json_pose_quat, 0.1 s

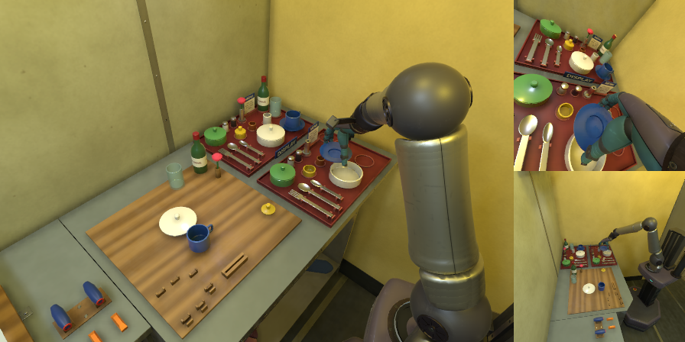R 338 -443 103, 0 0 -100, 64 -77 -1, 90, tips 15 -7 125, 24 98 125, 6 97 126, -10 43 56, -22 42 51. Base. Camera 256 357 707, 29 -69 -67, -92 -40 1
{"arm": {"position": [0.338, -0.443, 0.103], "rotation": [0.003, -0.940, -0.342, 0.001], "gripper": 0.090, "thumb": [0.015, -0.007, 0.125], "index": [0.024, 0.098, 0.125], "middle": [0.006, 0.097, 0.126], "ring": [-0.010, 0.043, 0.056], "little": [-0.022, 0.042, 0.051]}, "base": [0.000, 0.000, 0.000]}

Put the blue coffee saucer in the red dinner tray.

{"arm": {"position": [0.295, -0.502, 0.090], "rotation": [-0.001, -0.941, -0.339, 0.001], "gripper": 0.075, "thumb": [0.016, 0.007, 0.128], "index": [0.023, 0.090, 0.127], "middle": [0.007, 0.092, 0.126], "ring": [-0.010, 0.044, 0.055], "little": [-0.021, 0.041, 0.051]}}
